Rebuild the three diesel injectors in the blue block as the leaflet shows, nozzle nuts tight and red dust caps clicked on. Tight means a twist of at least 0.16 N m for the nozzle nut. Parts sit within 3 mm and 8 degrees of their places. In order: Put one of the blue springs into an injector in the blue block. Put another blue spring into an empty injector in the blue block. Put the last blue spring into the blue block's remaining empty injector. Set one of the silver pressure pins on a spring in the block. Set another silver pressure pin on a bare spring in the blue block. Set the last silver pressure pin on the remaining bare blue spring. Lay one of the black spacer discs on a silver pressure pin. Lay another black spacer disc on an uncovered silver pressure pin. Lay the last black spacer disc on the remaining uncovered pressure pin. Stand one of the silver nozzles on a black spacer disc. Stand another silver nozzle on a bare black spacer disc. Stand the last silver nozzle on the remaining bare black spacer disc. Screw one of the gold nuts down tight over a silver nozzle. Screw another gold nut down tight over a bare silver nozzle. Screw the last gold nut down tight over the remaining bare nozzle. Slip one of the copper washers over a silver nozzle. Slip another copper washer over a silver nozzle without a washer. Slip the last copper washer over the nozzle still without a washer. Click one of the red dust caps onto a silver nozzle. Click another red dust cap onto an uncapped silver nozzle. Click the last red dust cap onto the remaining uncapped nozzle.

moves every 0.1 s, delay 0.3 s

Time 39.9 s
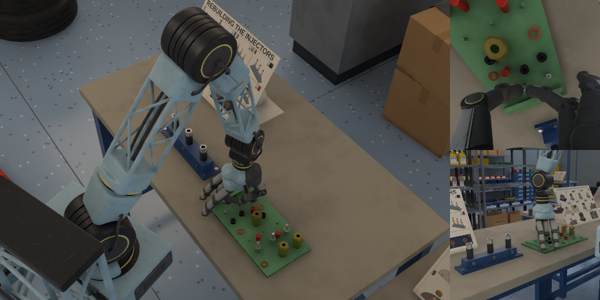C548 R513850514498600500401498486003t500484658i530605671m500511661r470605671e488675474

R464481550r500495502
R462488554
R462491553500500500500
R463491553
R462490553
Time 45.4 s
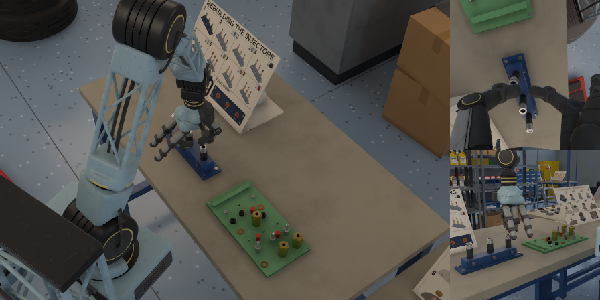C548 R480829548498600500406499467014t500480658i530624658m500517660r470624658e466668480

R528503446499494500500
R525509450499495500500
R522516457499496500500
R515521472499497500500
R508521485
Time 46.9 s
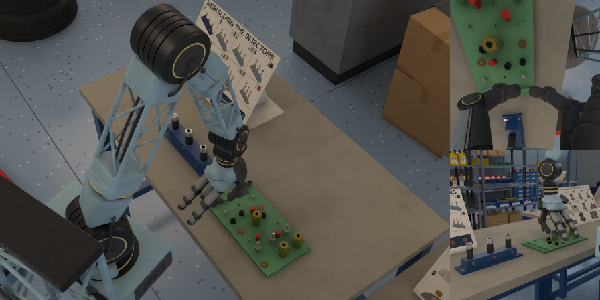C548 R502841506498600499412497452014t500480658i530625657m500517660r470625657e477667464

R500524500
R500518500500500499500
R500512500
R500507500
R500503500
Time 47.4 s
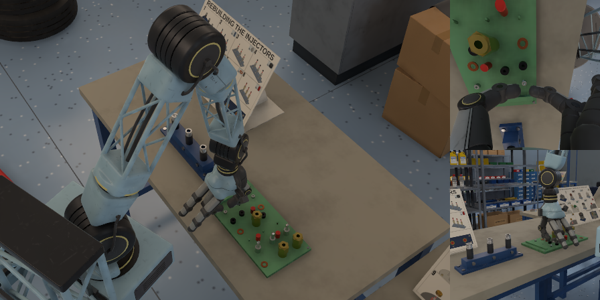C548 R502850506497600499412497452014t500480658i530625657m500517660r470625657e485673472

hold
hold
hold
hold
hold
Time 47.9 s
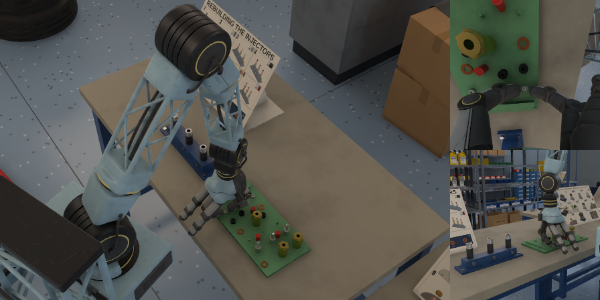C548 R502854506498600499412498452014t500480658i530625657m500517660r470625657e486675475

Rt500504499m500497500
Rt500505499m500495500
hold
Rt500504500m500495500
Rt500503500m500495500
Rt500499500m500499500
R500501500t500500499i500498502m500497498r500499501
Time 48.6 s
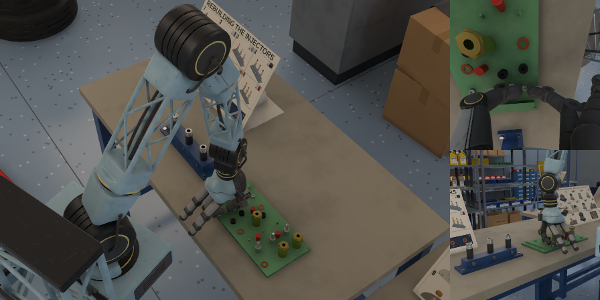C548 R502854506498600499412498452006t500484658i530625657m500513660r470625657e486675476

Rt500501498i500495505m500496497r500495504
Rt500503499i500493506m500496498r500493506
Rt500503499i500492506r500493506
Ri500492506r500492506
Ri500492506r500494504
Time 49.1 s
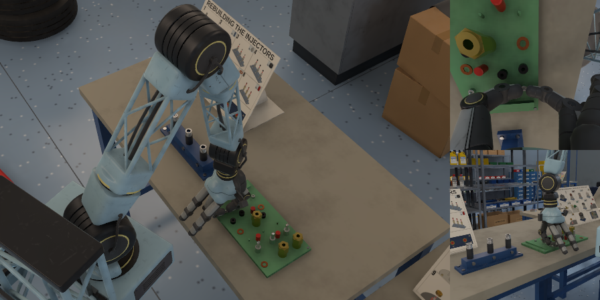C548 R502854506498600499412498452004t500484658i530623658m500512660r470623658e486675476

Ri500492505
R500493500t500504498i500494504m500493497r500495503
R499480502t500506497i500494504m500490495r500492505
R494470512i500492505r500492505
R486469528t500507496m500490494r500492505
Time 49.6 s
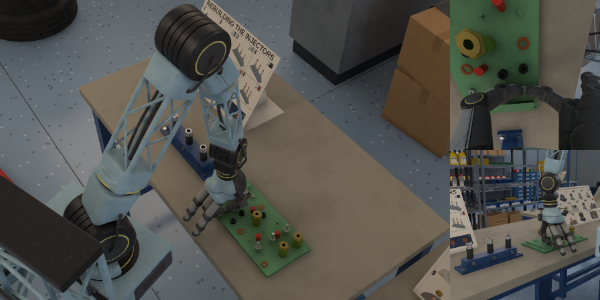C548 R502854506498600499412498452004t500484658i530610668m500512660r470612667e486675476

R480473543500500500500r500492504
R477478550i500497501
R476482551i500497501r500495502
R476483552501500500500i500497501r500496502
R476483552501500499500i500496502
